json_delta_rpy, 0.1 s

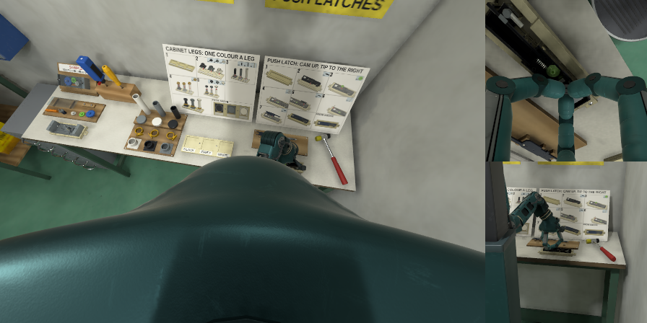R 388 -158 21, 0 0 -100, -21 98 0, 6, tips 0 -11 136, 10 6 136, -10 6 136. Camera 86 2 774, 37 1 -93, 3 -100 0

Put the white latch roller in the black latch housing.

{"arm": {"grip": 0.00, "thumb": {"thumb_x": 0.0, "thumb_y": -1.3, "thumb_z": 0.0}}}
